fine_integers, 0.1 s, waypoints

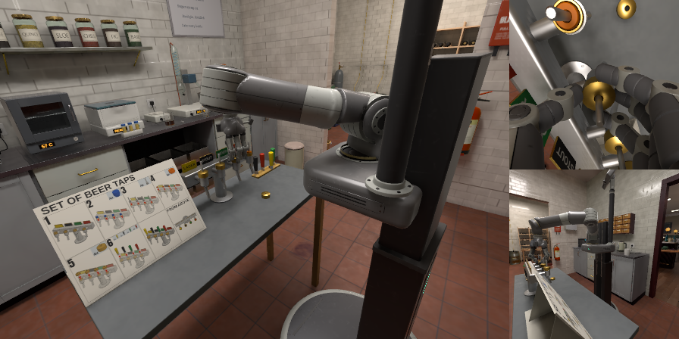R 586 49 1011, 0 -1 -100, -95 31 0, 33, tips 0 -24 175, 30 9 173, 0 33 179, -30 10 173. Base. Camera -190 668 1392, 66 -62 -42, -70 -71 -6
58650,4918,101073,18410,-25391,55,3324,0,-2394,17521,3034,934,17265,0,3261,17872,-3034,974,17268,0,0,0

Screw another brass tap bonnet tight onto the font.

58398,5027,101071,16644,-26686,16,1895,0,291,16304,3034,899,17235,0,502,17061,-3034,1061,17253,4,0,0
